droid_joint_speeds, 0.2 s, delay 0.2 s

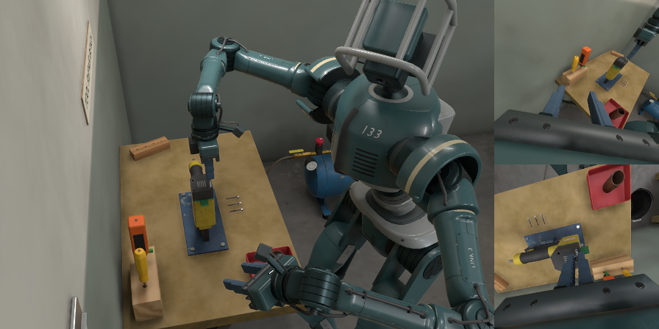R joints 102 54 -95 114 -80 91 -105, 411 -215 273, -2 2 -100, 26 97 1, 7. L joints 50 57 -36 102 108 -61 -38, 517 187 333, 34 -80 -49, -92 -40 1, 44. Torso joints 416. Base. Camera 808 826 1147, -35 -71 -61, -89 45 -1

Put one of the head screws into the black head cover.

[-0.03, 0.00, -0.02, 0.01, -0.04, -0.03, 0.01, 1.00, 0.00, 0.00, 0.00, 0.00, 0.00, 0.00, 0.00, 0.60, 0.000, 0.000, 0.000, 0.00]
